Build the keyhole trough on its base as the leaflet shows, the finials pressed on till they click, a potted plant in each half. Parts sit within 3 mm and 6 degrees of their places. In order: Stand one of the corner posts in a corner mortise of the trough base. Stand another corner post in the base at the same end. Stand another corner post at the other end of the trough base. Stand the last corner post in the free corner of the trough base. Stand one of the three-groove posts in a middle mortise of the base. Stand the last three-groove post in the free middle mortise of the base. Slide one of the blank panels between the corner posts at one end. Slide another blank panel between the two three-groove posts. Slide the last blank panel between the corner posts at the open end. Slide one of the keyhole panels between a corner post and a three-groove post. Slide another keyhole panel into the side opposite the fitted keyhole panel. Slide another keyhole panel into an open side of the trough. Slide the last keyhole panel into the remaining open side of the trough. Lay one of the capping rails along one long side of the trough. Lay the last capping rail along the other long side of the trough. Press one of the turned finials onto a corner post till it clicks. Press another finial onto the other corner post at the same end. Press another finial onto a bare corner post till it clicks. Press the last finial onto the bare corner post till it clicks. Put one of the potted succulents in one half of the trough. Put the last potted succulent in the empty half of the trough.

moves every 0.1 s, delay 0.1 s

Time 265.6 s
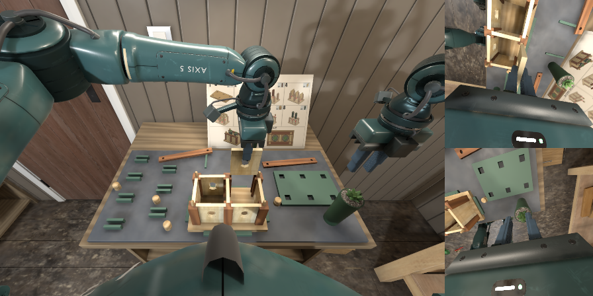C546 R582584316500600500600500500028e631535260 L517585326501600499500501600008e443521310 E500545

L500508500
L500507500
L500504500
hold
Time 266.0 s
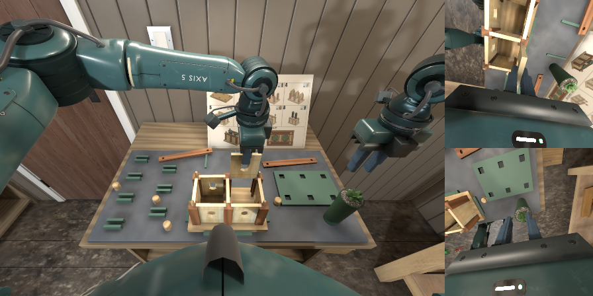C546 R582584316500600500600500500028e631535260 L517589326501600500500500600008e443523310 E500545

L500500500
hold
L500501500
L500509500
L500518500e502506501
L500527499e504511502
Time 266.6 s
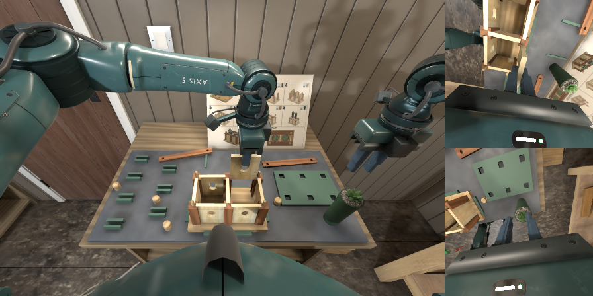C546 R582584316500600500600500500028e631535260 L517591326501600500500500600008e443524310 E500545

L501533499e503514502
L500535500e502516502
L500531500e503517502
L500524500
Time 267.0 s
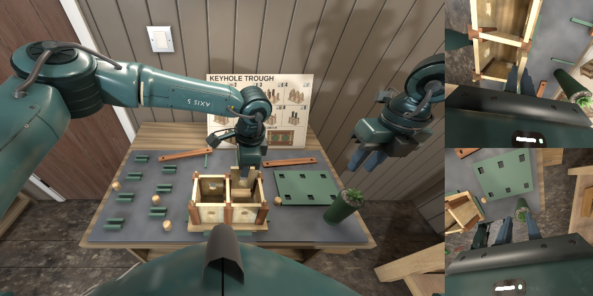C546 R582584316500600500600500500028e631535260 L517604326501600500500500600008e445529311 E500545

L500517499
L500510499
L500505500500500500520
L500502500
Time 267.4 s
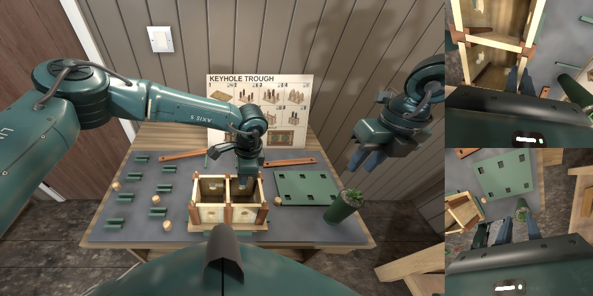C546 R582584316500600500600500500028e631535260 L517612326501600500500500600008e446534312 E500545

hold
hold
hold
hold
L499485501500499500500
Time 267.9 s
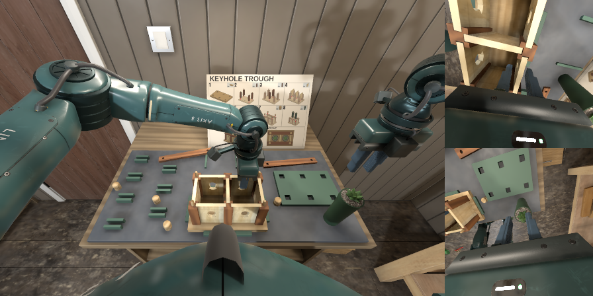C546 R582584316500600500600500500028e631535260 L517613326501600500500500600028e446534312 E500545

L496470504500499499500
L488465510500498499500
L479471518500497499500
L471485526500497499500
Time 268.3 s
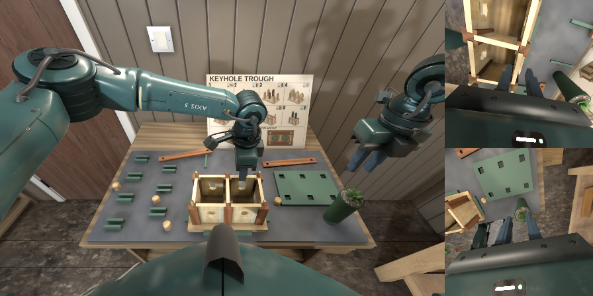C545 R582584316500600500600500500028e631535260 L514603328502600500498500600028e442529311 E500545

L465501531500497499509
L462512533500496500500
L462515533500496500500
L462516533500496499500
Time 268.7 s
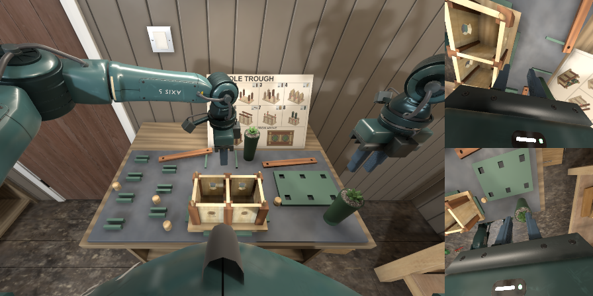C546 R582584316500600500600500500028e631535260 L500601341503600500493500600037e432530310 E500545

L463516533500496499500
L462516533501496499500
L462516533501496499500
L463516532500496499500
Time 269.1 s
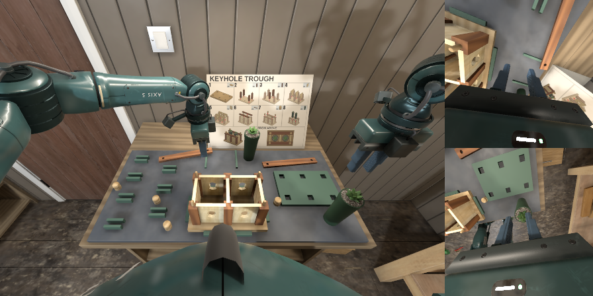C546 R582584316500600500600500500028e631535260 L484608355505600501487500599037e424535309 E500545

L465516532500496499500
L467518529501497500500
L474519523501498500500
L485519514
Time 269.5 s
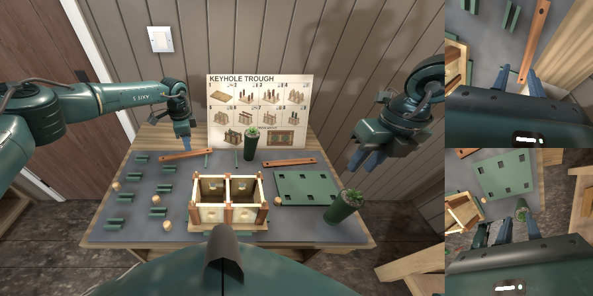C546 R582584316500600500600500500028e631535260 L469616369506600501482500598037e423542309 E500545

L495517506501499500500
L499511501
hold
L500501500
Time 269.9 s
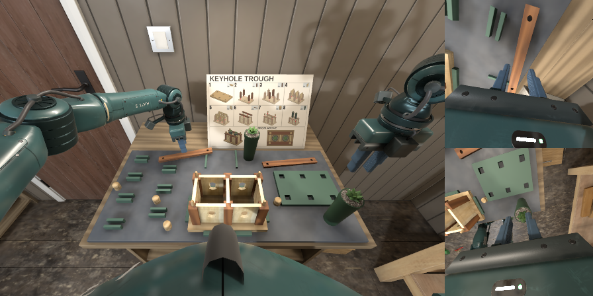C546 R582584316500600500600500500028e631535260 L465623373506600502480500598037e425547309 E500545

hold
hold
hold
hold
L501513499499500499500
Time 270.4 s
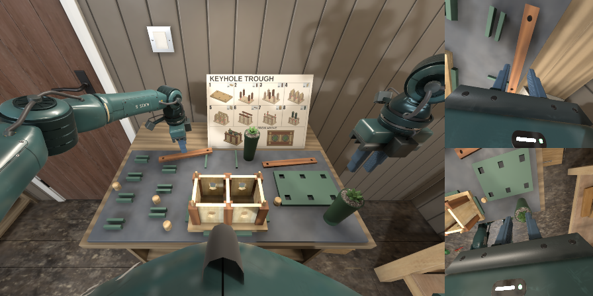C546 R582584316500600500600500500028e631535260 L465623373506600502480500598037e425547309 E500545

L501525499
L501528499
L501521500
L500512500
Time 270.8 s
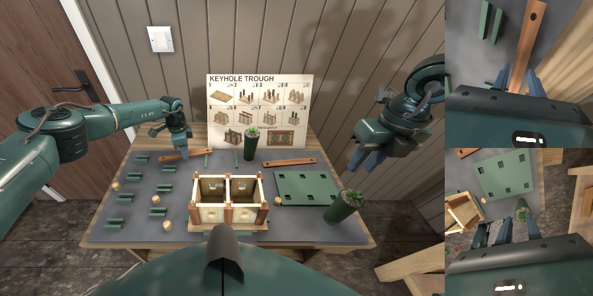C546 R582584316500600500600500500028e631535260 L465632372507600501480501598037e428552309 E500545

L500504501
hold
hold
L500500500500499500463
hold
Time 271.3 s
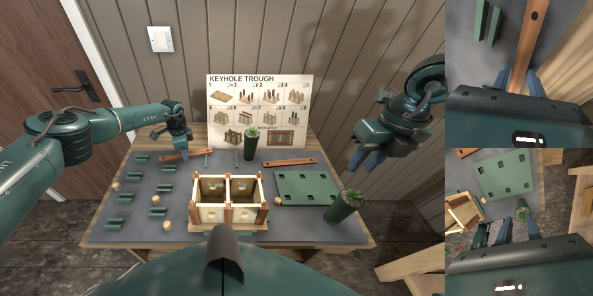C546 R582584316500600500600500500028e631535260 L465634373507600501480501598037e429554309 E500545

L500500500500500500500
hold
hold
hold
L501485498500501500500
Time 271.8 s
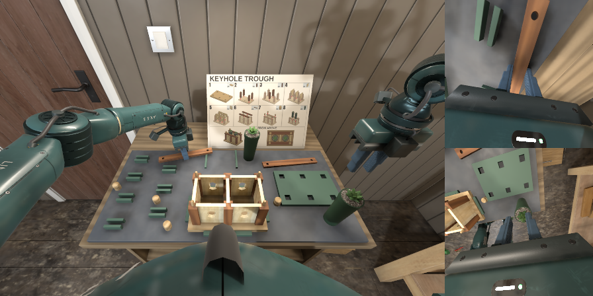C546 R582584316500600500600500500028e631535260 L465634373507600501479501598025e429554309 E500545

L503469496
L508459491500502501500e487470501
L515459483499503501500
L522465475499504501500
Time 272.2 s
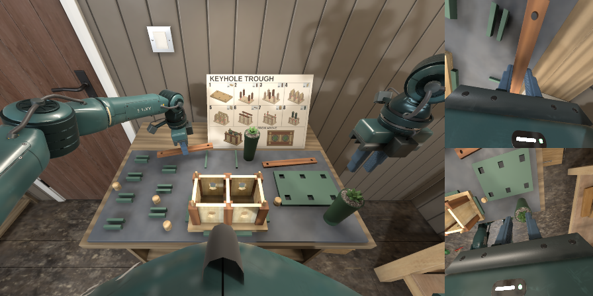C546 R582584316500600500600500500028e631535260 L467623371507600501481500598025e425546309 E500545

L527471468499504501500
L529476466499504501500
L531479465499504501500
L532480464499504501500
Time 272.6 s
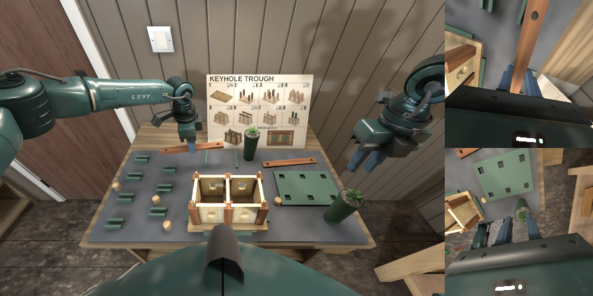C546 R582584316500600500600500500028e631535260 L478610358505600500487500599025e421536309 E500545

L533480464500505501500
L532480464500505501500
L531480465499504501500
L530481467499503501500
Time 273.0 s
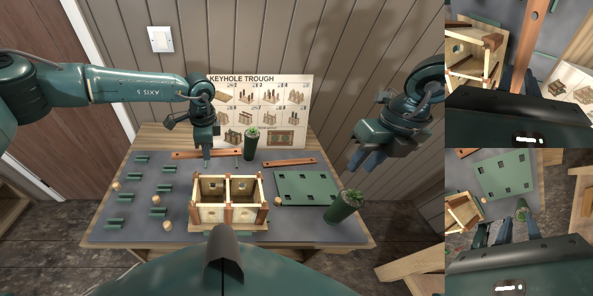C546 R582584316500600500600500500028e631535260 L491601342503600500494500600025e424529309 E500545

L528483469500503501500e518485501
L523491475500503501500
L517500482
L509509490
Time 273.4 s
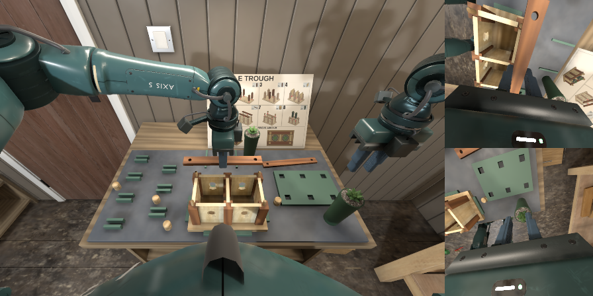C546 R582584316500600500600500500028e631535260 L503594329501600500499500600025e431523309 E500545

L503515496
L501511499
L500505500500501500500
hold
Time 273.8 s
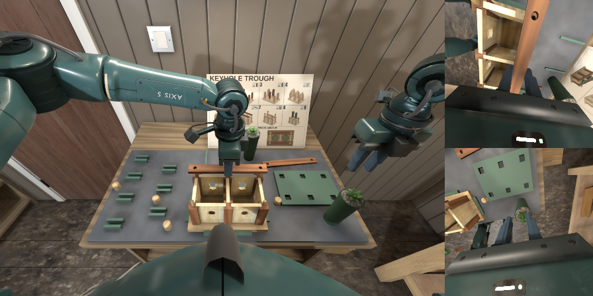C546 R582584316500600500600500500028e631535260 L505599326501600500499501600025e433526310 E500545

hold
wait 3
L500501501
L501503501
L501505500
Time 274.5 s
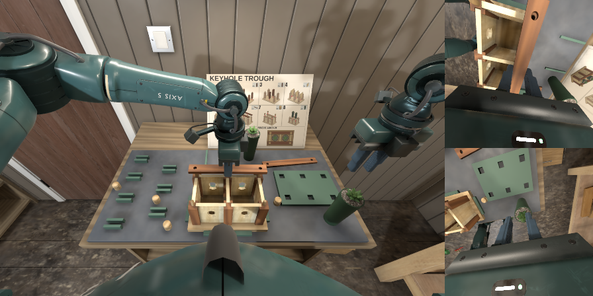C546 R582584316500600500600500500028e631535260 L505599326501600500500500600025e433526310 E500545

L500505500
L500506500
L500508500
L500509499
